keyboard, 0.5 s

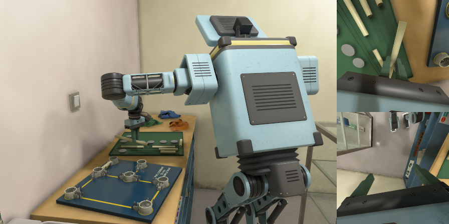R 464 243 1380, 0 100 0, -97 0 -24, 110. L -186 449 1251, 0 100 -1, -60 -1 -80, 15. Base. Camera 1249, 0 23 97, 100 2 0

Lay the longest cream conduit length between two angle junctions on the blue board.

L> a62 s54 e19 x8
